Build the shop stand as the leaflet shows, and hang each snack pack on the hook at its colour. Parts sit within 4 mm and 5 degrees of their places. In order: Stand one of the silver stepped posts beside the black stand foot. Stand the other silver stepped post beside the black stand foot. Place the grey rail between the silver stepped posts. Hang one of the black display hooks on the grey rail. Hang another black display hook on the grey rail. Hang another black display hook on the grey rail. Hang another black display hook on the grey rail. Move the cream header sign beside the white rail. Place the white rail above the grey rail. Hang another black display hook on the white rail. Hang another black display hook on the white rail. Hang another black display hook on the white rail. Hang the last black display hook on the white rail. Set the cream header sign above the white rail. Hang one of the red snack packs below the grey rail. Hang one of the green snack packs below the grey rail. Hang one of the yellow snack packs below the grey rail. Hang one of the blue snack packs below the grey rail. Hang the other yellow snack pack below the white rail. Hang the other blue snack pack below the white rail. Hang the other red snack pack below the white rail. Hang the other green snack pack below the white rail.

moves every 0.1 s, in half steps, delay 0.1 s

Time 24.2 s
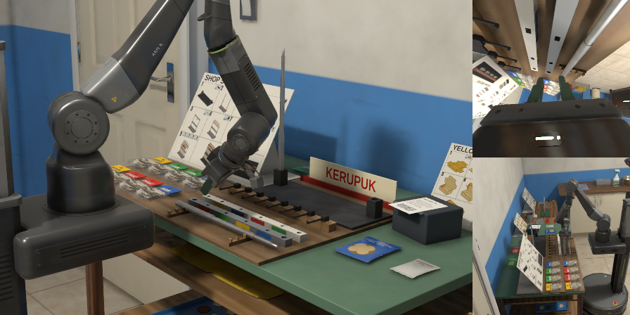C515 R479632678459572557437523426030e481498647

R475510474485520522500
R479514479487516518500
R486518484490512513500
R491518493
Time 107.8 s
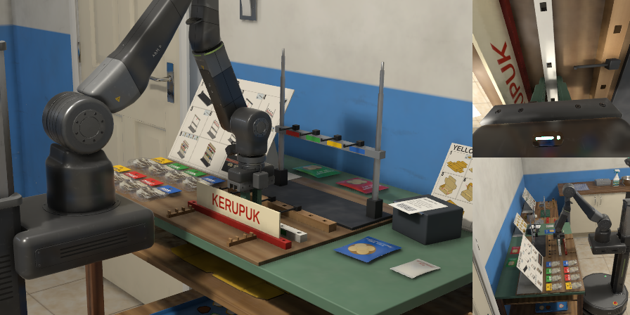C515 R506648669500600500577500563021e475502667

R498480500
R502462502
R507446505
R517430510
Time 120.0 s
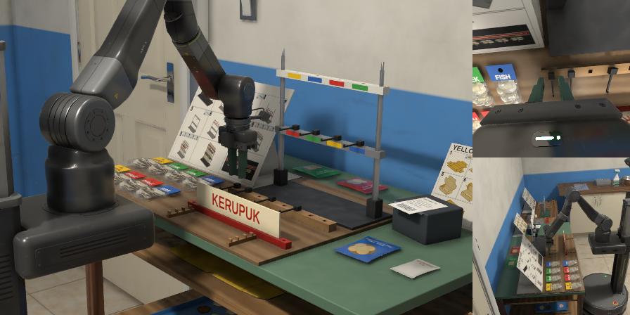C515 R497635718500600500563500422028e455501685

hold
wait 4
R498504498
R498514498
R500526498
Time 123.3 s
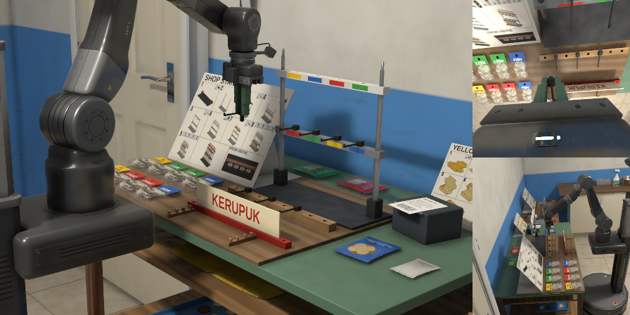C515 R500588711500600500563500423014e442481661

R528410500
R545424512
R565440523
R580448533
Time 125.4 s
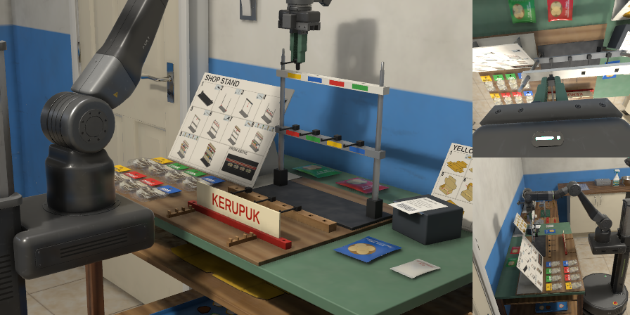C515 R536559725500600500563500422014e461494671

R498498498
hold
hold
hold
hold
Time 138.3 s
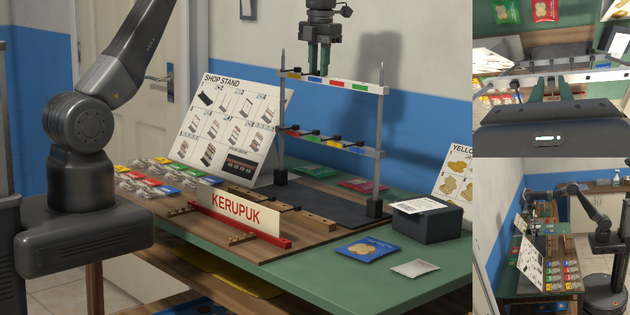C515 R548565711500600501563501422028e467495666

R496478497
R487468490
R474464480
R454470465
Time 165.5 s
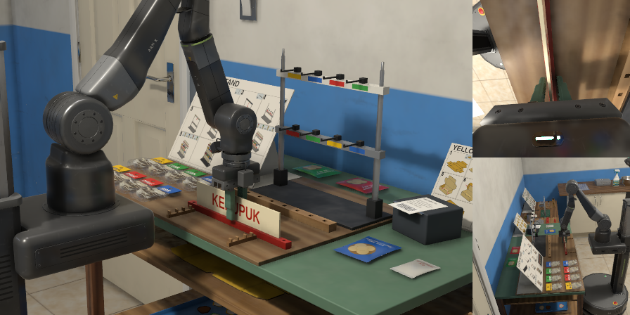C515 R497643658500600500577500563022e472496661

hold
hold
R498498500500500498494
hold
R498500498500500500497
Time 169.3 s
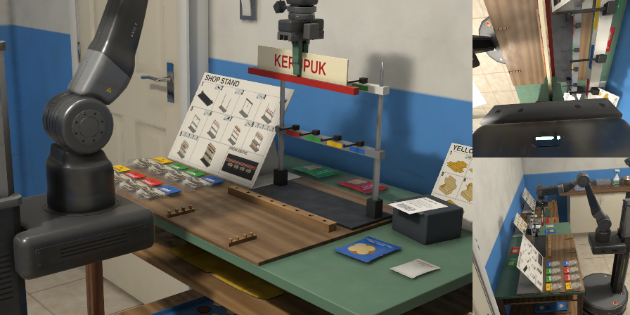C515 R537557690499600501577500563004e454482651

R547418537
R553438542
R556458544
R551482539
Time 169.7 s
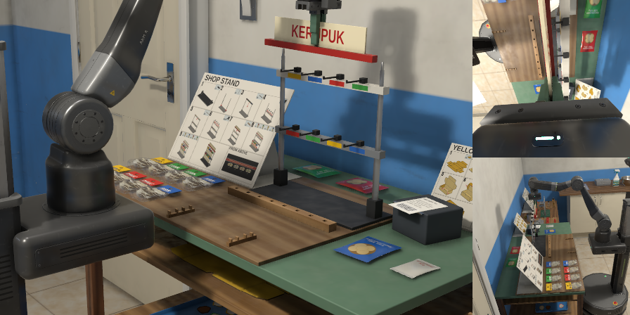C515 R547543698499600502577500563004e462488657

R539500528
R520508515
R505506505
hold
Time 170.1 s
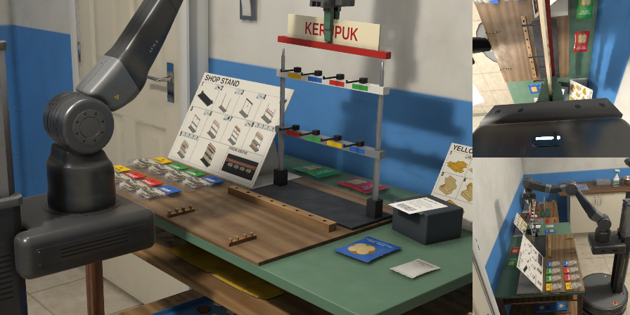C515 R555543704499600502578500563004e471497663

hold
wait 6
R496498497
hold
hold
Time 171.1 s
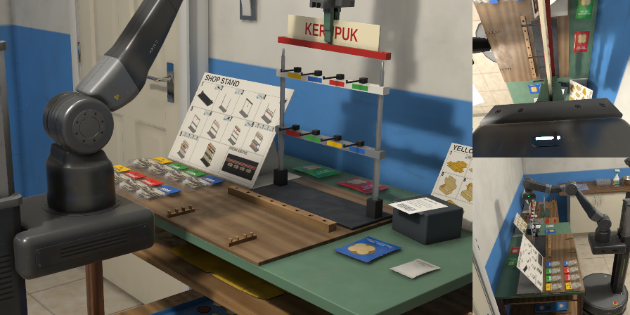C515 R554544703499600502578500563004e471497663

hold
R498500500
R498502498
R496506497
R496506497
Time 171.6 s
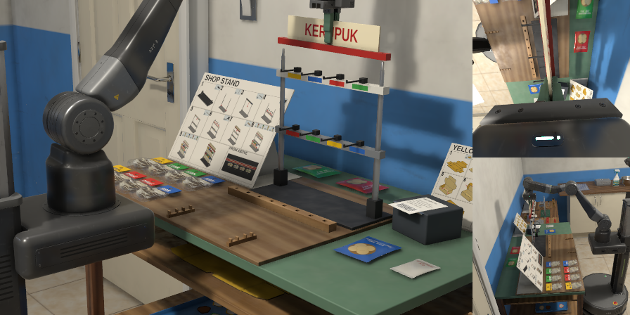C515 R554544703499600502578500563004e471497663

R498506500
R498506500
R498506500
R496504497
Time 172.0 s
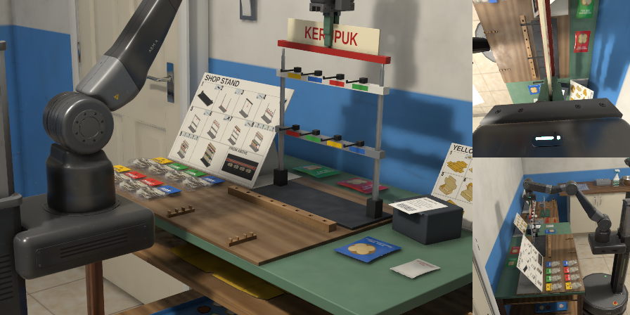C515 R554546703499600502578500563004e471496663

R496504497
R498504500
R498506500
R498506500498500500500
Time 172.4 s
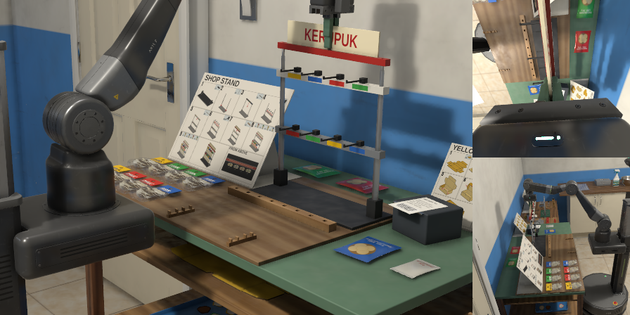C515 R554548703499600502578500563004e471496663

R496504499496500497500
R496502499496500497500
hold
hold
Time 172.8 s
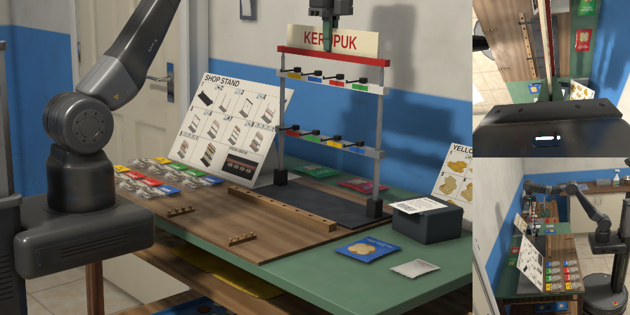C515 R554549703500600500578500563004e470496664

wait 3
R498500498
R498504498
R498508500
R498510500
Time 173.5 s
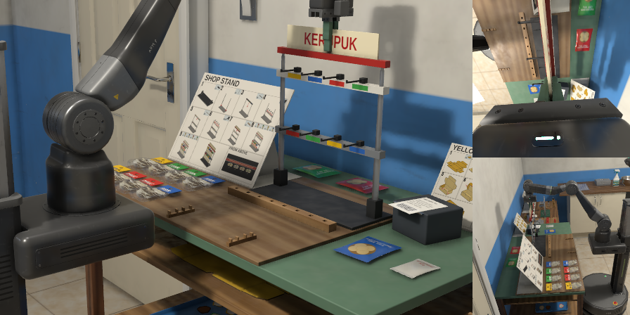C515 R554550703500600500578500563004e470496664

R498508500
R498504498
hold
hold
R498502500
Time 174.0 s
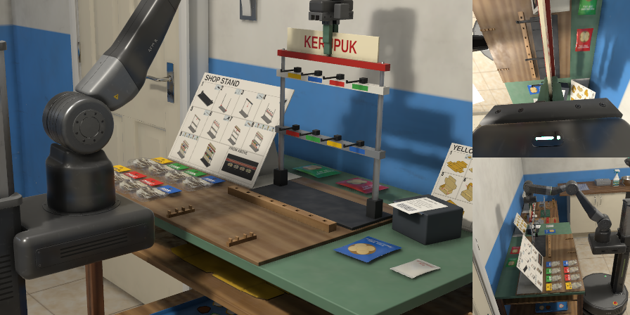C515 R554551703500600500578500563004e470496664

hold
R498502500500500500518
hold
hold
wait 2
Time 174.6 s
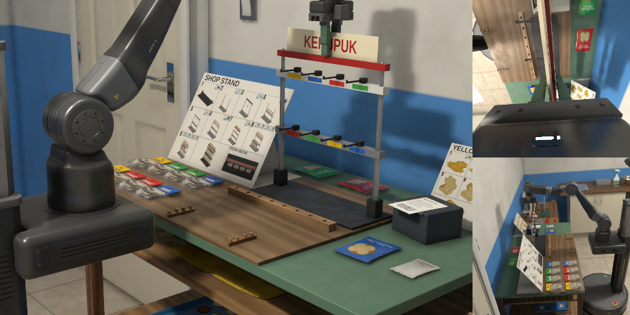C515 R554552703500600500578500563022e471496664

hold
R498488500502500498500
R498476500505500495500
R500458500508500489500
R500444502510500485540
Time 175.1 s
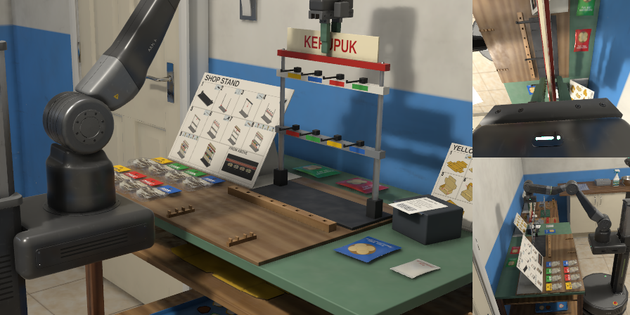C515 R555548704503600502577497563022e468494662

R496440499512502486540
R488444496512506488540
R471458488505514495540
R454474482498520502500
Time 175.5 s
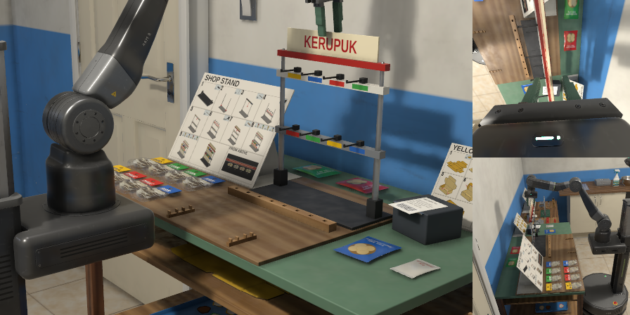C515 R554537704512599509578485561055e463489658

R439490477495526509500
R429498474492530515500
R427500472490532517500
R427502470490532517500
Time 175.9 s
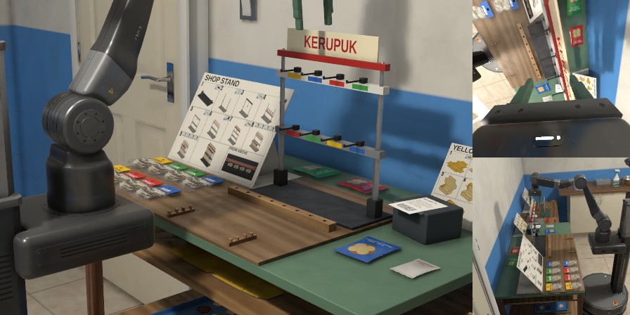C515 R542534699508600504589491545074e455483654

R425502469490532517500
R425500469488532514500
R427500470486530514500
R427500470484530512500
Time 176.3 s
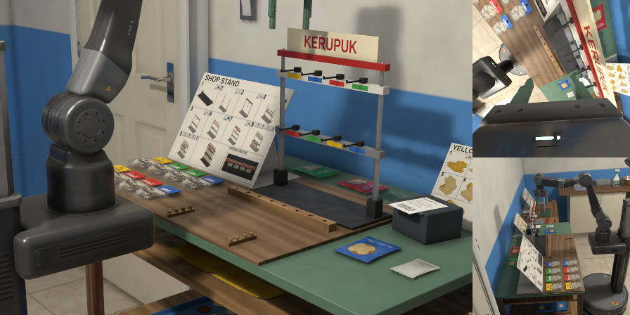C515 R524535692495600494598506519074e445478649

R427500472484532512500
R425500471484532512500
R429504472484530512500
R433510477482530512500
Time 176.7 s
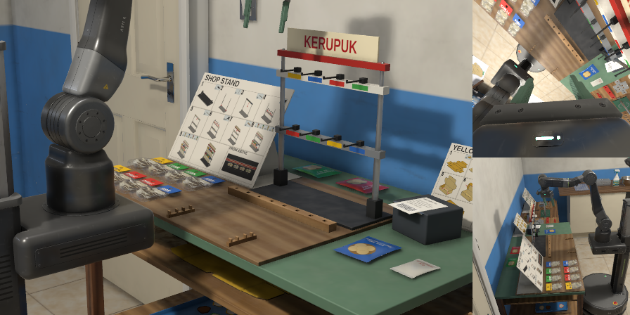C515 R510535686485598486599515497074e440476646

R442524484483530510500
R451538491481530509500
R456548498479530509500
R461556505479528507500
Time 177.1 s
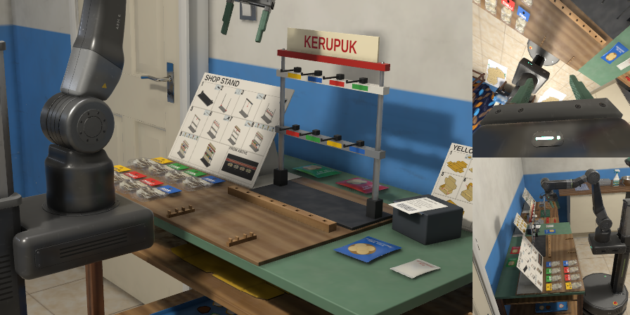C515 R496542683472593476593520469074e437475646

R463560505479528505500
R463560505479528505500
R463558503479528505500
R463558503477526505500
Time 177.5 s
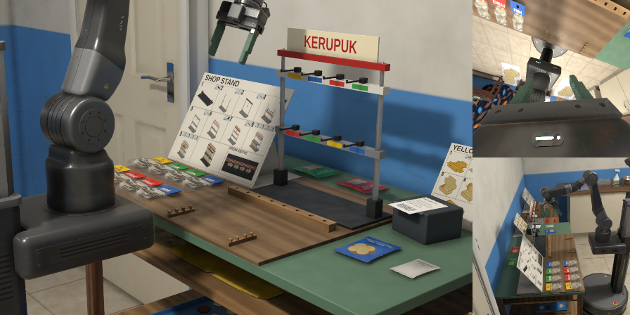C515 R488555684462587468583516447074e439477651

R463558505475526505500
R463558505475526503500
R465556503477524503500
R467550504479520503500
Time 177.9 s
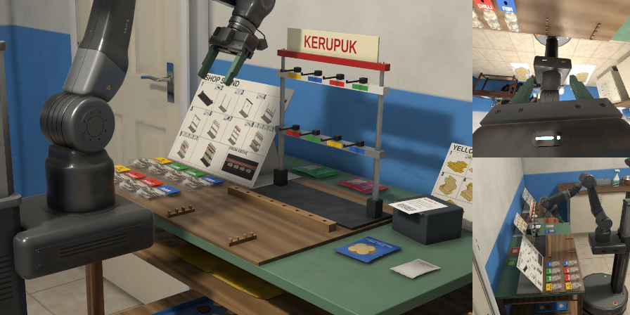C515 R480569685453579461570507429074e443480658

R477536503484516502500
R484522500490510501500
hold
R496500497500502500500
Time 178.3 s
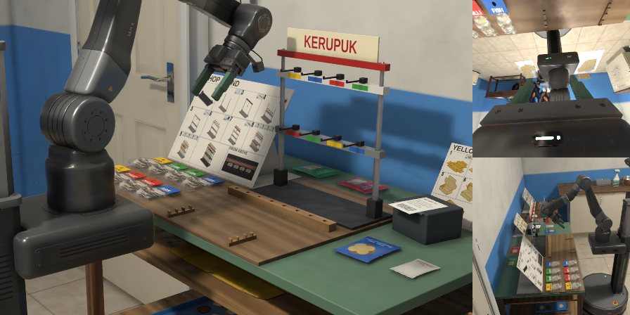C515 R476576686448574458563499422074e445482662

hold
hold
hold
hold
B499506500
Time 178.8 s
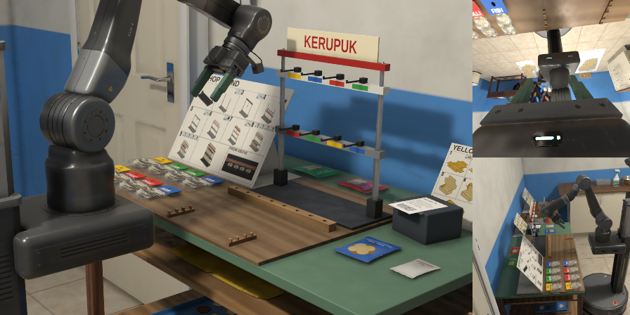C515 R476576686448574458562499422074e445482662

B498515500
B497526501
B496536501
R495500503 B495546501
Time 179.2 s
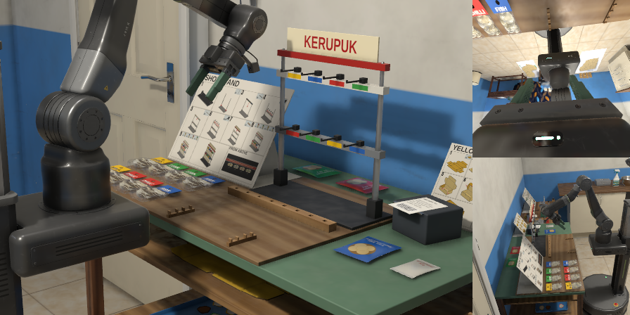C515 R472576690448574458562500422074e441482666

B494553501
B493558502
B492562502
B492565502
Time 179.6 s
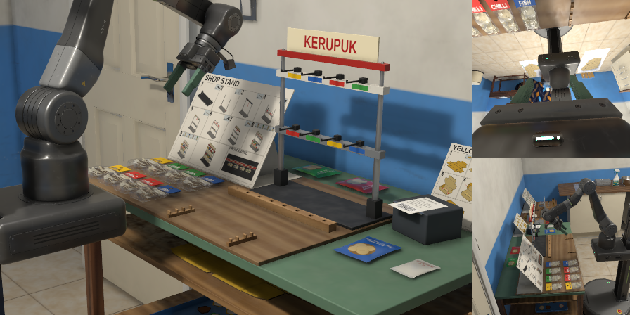C515 R455576707448574458562500422074e425482682

B492566501
B492564501
B493560502
B494555502
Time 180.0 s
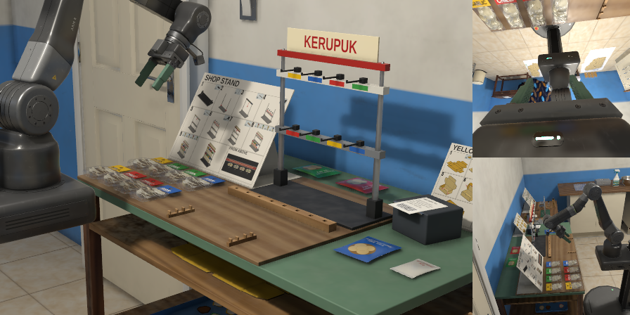C515 R434576727448574458563499422074e404482702

B494549501
B495540501
B496531501
B498521500
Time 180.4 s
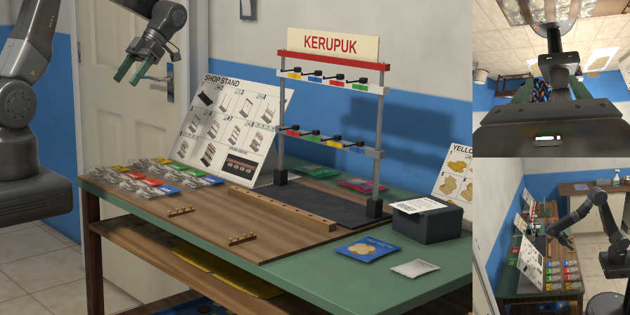C515 R418576743448574457563499422074e388482718

B499510500
hold
hold
hold
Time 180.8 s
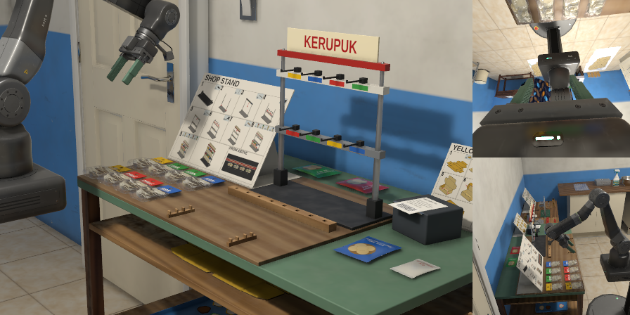C515 R414576747448574457563499423074e384482722

hold
hold
hold
hold
R498504498
